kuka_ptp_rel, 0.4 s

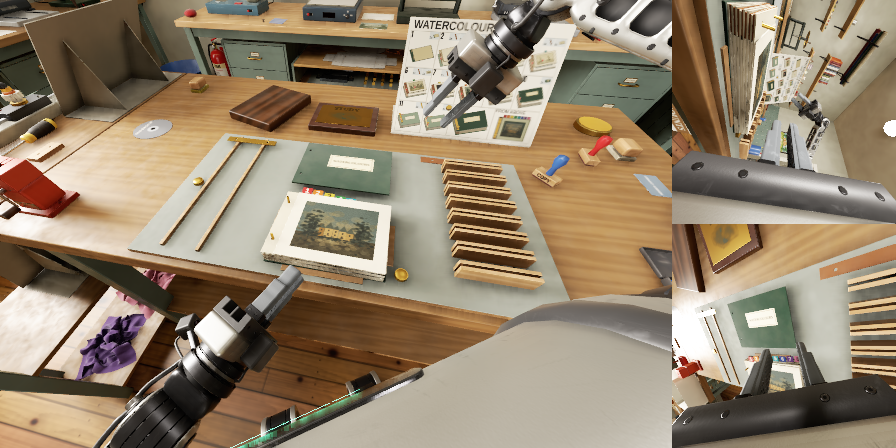R joints 98 78 -88 94 -73 75 47, 474 -372 196, 31 35 -88, -43 -77 -46, 34. L joints -15 38 -46 136 -1 -6 -72, 277 -18 108, 56 -83 3, 3 6 100, 10. Torso joints 428. Base. Head -20 52. Camera 111 -26 434, 58 -21 -79, -34 -94 0

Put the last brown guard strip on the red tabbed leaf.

R: PTP_REL {A1 -1.17, A2 -4.06, A3 -1.34, A4 -6.10, A5 -2.86, A6 1.51, A7 14.08}
